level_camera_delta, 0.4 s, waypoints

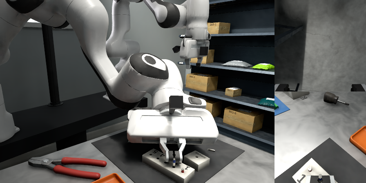R 76 231 353, -4 52 -85, -100 0 4, 4. L 252 104 855, 0 100 0, 68 0 74, 80. Camera 270, 0 26 97, 100 0 0

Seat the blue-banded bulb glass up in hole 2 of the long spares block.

R500503499500501500499 L500500500
